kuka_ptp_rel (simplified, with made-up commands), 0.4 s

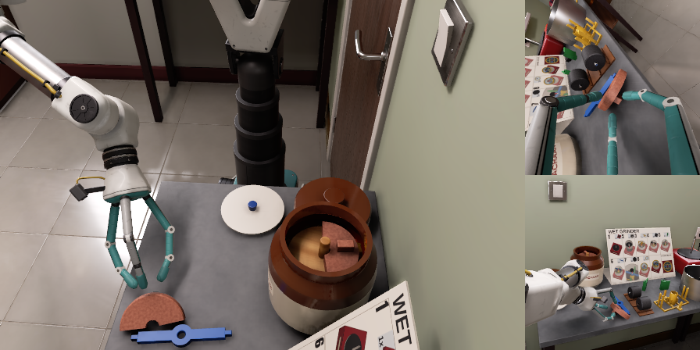R joints 93 47 -112 116 -154 40 78, 623 -60 53, 69 38 -61, -57 -24 -79, 40, tips 0 -27 200, 23 13 199, -23 13 200. Torso joints 331. Camera 949 232 703, -68 -16 -72, -22 98 -2

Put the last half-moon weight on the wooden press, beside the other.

PTP_REL {A1 -0.75, A2 -1.10, A3 0.19, A4 -1.66, A5 -0.27, A6 -0.53, A7 0.09}
GRIP(40.6)
